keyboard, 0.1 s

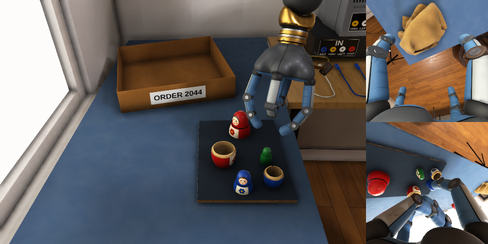R 175 444 574, -23 89 -40, -44 -46 -77, 0, tips 0 35 115, 29 0 179, 0 -7 139, -30 0 179. L 127 319 -234, 0 100 0, -25 0 97, 195, tips 0 110 179, 110 0 179, 0 -110 179, -110 0 179. Camera 571, -4 59 80, 100 6 0

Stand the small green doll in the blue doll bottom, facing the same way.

R> a1 s1 i4 l2
